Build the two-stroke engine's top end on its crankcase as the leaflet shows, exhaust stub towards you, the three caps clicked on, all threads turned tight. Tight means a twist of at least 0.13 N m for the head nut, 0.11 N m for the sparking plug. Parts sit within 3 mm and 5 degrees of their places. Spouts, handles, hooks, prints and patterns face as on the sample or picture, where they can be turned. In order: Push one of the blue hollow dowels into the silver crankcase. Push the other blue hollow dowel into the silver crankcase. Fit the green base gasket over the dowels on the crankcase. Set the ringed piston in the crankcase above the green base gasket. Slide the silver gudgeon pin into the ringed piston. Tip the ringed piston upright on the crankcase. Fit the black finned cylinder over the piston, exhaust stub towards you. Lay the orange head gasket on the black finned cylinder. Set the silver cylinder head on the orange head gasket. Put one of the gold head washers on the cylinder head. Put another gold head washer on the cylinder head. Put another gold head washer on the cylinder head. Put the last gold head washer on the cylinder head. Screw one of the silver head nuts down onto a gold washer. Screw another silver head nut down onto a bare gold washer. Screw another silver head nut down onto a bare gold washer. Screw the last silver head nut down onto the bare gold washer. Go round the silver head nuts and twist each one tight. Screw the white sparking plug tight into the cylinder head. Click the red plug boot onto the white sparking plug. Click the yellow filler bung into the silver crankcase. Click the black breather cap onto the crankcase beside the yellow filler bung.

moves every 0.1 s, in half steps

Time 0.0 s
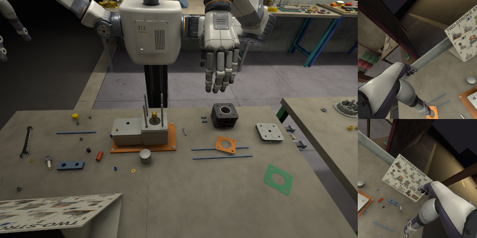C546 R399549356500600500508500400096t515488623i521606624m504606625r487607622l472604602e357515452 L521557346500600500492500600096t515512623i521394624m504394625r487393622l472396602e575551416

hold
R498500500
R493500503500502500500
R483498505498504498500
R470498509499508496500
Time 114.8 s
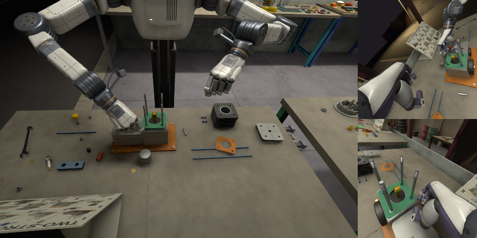C546 R467626360532591527564500423008t517531606i518564608m507544575r490540566l478539559e374562414 L534588364489598487564518575020t517478607i517428608m506457574r490460567l479461560e613560444

R481510527
R492512523
R497510514
R501506504
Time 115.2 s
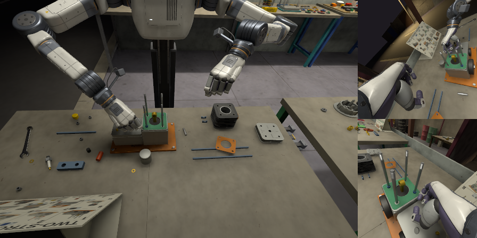C546 R465628364532591527564500423008t517531606i518564608m507544575r490540566l478539559e371562417 L534588364489598487564518575020t517478607i517428608m506457574r490460567l479461560e613560444

R502502498
R505500497
R503500496
R503500496
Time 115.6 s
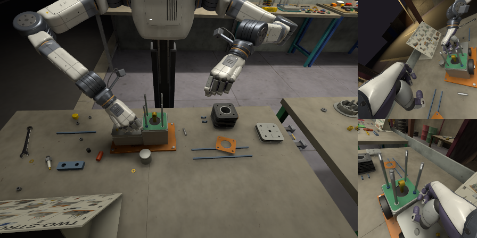C546 R466628364532591527564500423008t517531606i518564608m507544575r490540566l478539559e371562417 L534588364489598487564518575020t517478607i517428608m506457574r490460567l479461560e613560444

R503500496
R505500497
hold
R502500498
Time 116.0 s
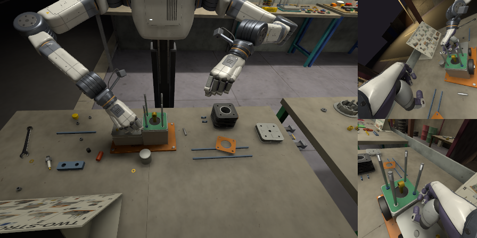C546 R466628363532591527564500423008t517531606i518564608m507544575r490540566l478539559e372562416 L534588364489598487564518575020t517478607i517428608m506457574r490460567l479461560e613560444

hold
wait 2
R488476500
R480450498
R482426499
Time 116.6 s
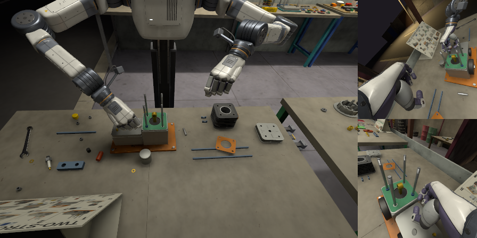C546 R465625363532591527564500423008t517531606i518564608m507544575r490540566l478539559e370560417 L534588364489598487564518575020t517478607i517428608m506457574r490460567l479461560e613560444

R492418501
R498410500e488456500
R502410500
R502408500
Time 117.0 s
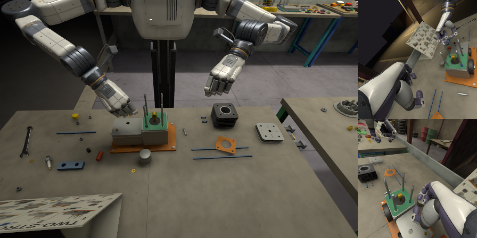C546 R464605363532591527564500423008t517531606i518564608m507544575r490540566l478539559e367552418 L534588364489598487564518575020t517478607i517428608m506457574r490460567l479461560e613560444

R500416500
R500446500
hold
hold
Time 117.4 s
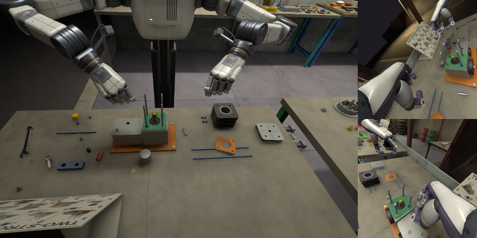C546 R463593363532591527564500423008t517531606i518564608m507544575r490540566l478539559e366548418 L534588364489598487564518575020t517478607i517428608m506457574r490460567l479461560e613560444

hold
hold
hold
Rt501497505i500504506m499500504
Rt501486514i500516515m499502520
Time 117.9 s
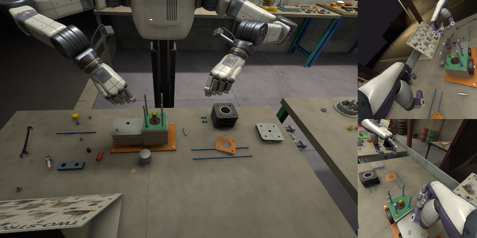C546 R464593363532591527564500423012t518529610i517567613m506543578r490540566l478539559e366548418 L534588364489598487564518575020t517478607i517428608m506457574r490460567l479461560e613560444

Rt500471517i502530516m498523541
Rt499467511i505533508m500555543
Rt499472502i505520501m501553526
Rt498485499i504508499m502535506
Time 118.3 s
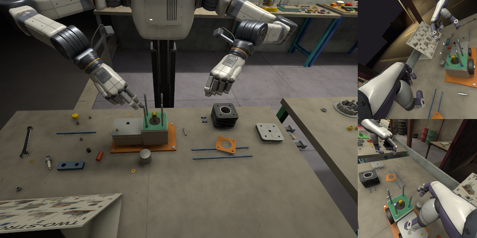C546 R464593363532591527564500423092t517492624i522602625m506596625r490540566l478539559e366548418 L534588364489598487564518575020t517478607i517428608m506457574r490460567l479461560e613560444

Ri502504499m501516500
hold
hold
hold
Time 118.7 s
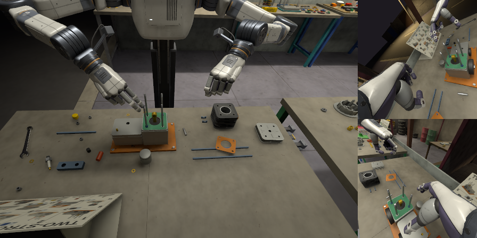C546 R464593363532591527564500423096t515488623i523605624m506606625r490540566l478539559e366548418 L534588364489598487564518575020t517478607i517428608m506457574r490460567l479461560e613560444

R509524485487492504500t500508501i500488501m500491500
R516552470472486507500t500511501i500485501m500488500
R521566465468482510500t500515501i500487500m500488500
R521566463468482510500t499512500i500490500m500488500
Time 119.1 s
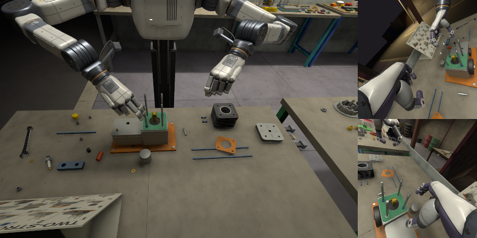C546 R467604356525596513572491431074t516502625i523589625m506593625r490540566l478539559e370552415 L534588364489598487564517575020t517478607i517428608m506457574r490460567l479461560e613560444

R519564465468484510500t499505500i500495500m500489500e526520480
R518564467466484510500t500505500i500496500m500495500
R518564467466482508500t500504500
R518566467468482508500t501514499i500494500m500496499r500500498l500500499
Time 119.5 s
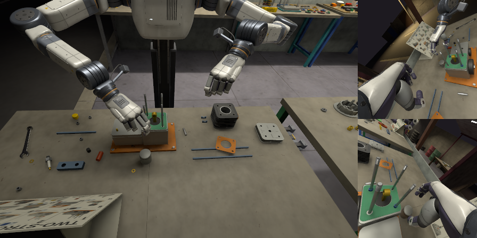C546 R470618348518598492581481444061t515509624i523584625m506586625r490540566l478539559e375557411 L534588364489598487564518575020t517478607i517428608m506457574r490460567l479461560e613560444

R519566465468482510500t500504500i500497500m500497500r500500499l501500500
R519568465468484510500t500498500i501501500m500499500r500500501
R515572472472486507500r500500501
R510574481479490504500
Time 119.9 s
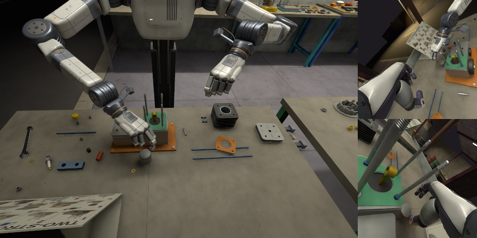C546 R474632341514595474588476459058t515510624i524583625m506584625r490540566l479539559e382565408 L534588364489598487564518575020t517478607i517428608m506457574r490460567l479461560e613560444

R504548489487494502500i500501500
R501518494496498501500
R500500498
hold
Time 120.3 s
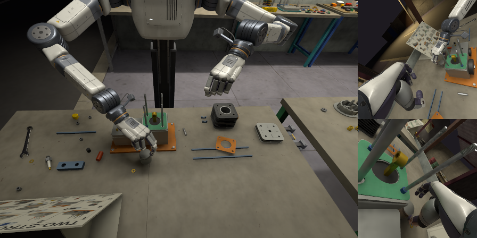C546 R474637340514595470589475461059t515510624i524584625m506584625r490540566l479539559e384568408 L534588364489598487564518575020t517478607i517428608m506457574r490460567l479461560e613560444

hold
hold
R500516500
R502530500
R502532500
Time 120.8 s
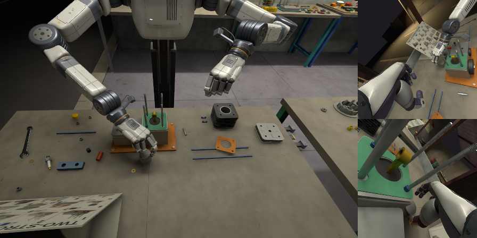C546 R474639340514595471589475461059t515510624i524584625m506584625r490540566l479539559e385569408 L534588364489598487564518575020t517478607i517428608m506457574r490460567l479461560e613560444

R500526498
R500524500e507504497
R500520500e507502497
R500512500e504502499
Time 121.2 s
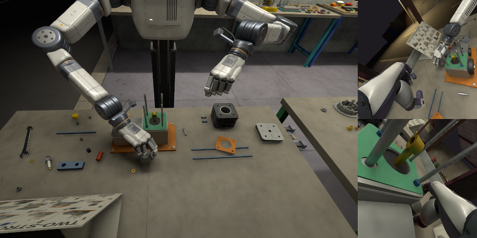C546 R474644340514595471589475461059t515510624i524584625m506584625r490540566l479539559e387571408 L534588364489598487564518575020t517478607i517428608m506457574r490460567l479461560e613560444

Re502502500
hold
hold
Rt500505500i500495500m500495500
hold
